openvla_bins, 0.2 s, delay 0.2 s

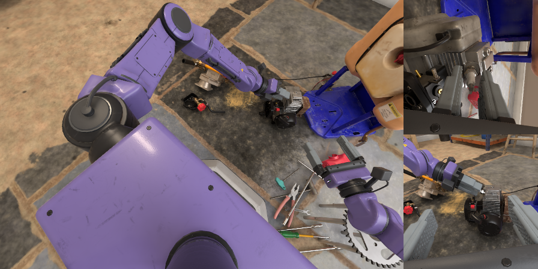R 377 30 529, -15 -82 56, 98 -20 -3, 94. L 351 -167 744, 88 21 43, 43 3 -90, 24. Camera 806, 0 -38 -92

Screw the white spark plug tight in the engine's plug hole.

128 128 128 128 128 128 255 128 128 128 49 109 90 66
